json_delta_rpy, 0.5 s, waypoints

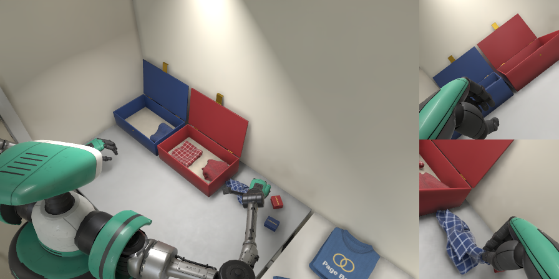R 549 -409 90, 18 3 -98, 98 13 18, 0, tips 13 41 125, 17 51 126, 4 48 126, -12 47 122, -27 49 109. L 449 233 107, 47 -28 -84, -75 37 -54, 20, tips 15 -29 124, 21 -64 126, 4 -65 125, -13 -65 122, -28 -66 109. Base. Camera -188 -598 1205, 61 32 -73, 46 -89 -1

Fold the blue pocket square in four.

{"right": {"position": {"x": -0.4, "y": 13.1, "z": 48.1}, "thumb": {"thumb_x": 5.2, "thumb_y": 25.5, "thumb_z": -10.6}, "index": {"index_x": 2.4, "index_y": -15.6, "index_z": -5.7}, "middle": {"middle_x": 1.2, "middle_y": -6.9, "middle_z": -3.4}, "ring": {"ring_x": 0.0, "ring_y": 0.6, "ring_z": -0.1}, "little": {"little_x": 0.1, "little_y": 0.0, "little_z": 0.0}}, "left": {"position": {"x": 0.0, "y": 0.1, "z": 0.0}, "grip": 0.22, "thumb": {"thumb_x": 0.1, "thumb_y": 0.4, "thumb_z": 0.6}, "index": {"index_x": 0.0, "index_y": 0.1, "index_z": 0.0}, "middle": {"middle_x": 0.1, "middle_y": -0.5, "middle_z": -0.7}, "ring": {"ring_x": 0.0, "ring_y": -0.1, "ring_z": 0.0}, "little": {"little_x": 0.0, "little_y": 0.1, "little_z": -0.1}}}
